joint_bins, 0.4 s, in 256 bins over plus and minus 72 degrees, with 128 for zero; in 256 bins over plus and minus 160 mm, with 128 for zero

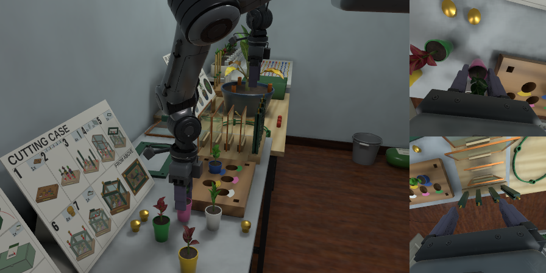R joints 88 68 -119 132 -67 -21 -29, 289 -304 276, 0 0 -100, 0 -100 0, 94. L joints 65 25 -121 79 -45 -14 -37, 407 182 58, 0 0 -100, -1 -100 0, 42. Torso joints 655. Base. Camera 182 961 571, 20 -90 -38, -97 -23 3

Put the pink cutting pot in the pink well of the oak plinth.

128 128 128 128 128 128 128 255 136 127 130 147 118 122 141 97 128 128 128 128
